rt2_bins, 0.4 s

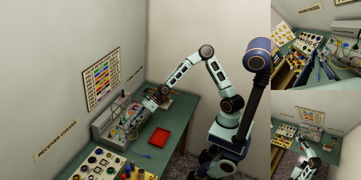R 516 378 241, 33 71 -62, 78 -58 -25, 11. Base. Camera -104 1265 1226, 47 -68 -56, -83 -56 0

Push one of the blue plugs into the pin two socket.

0 170 128 82 118 99 79 255 128 128 128
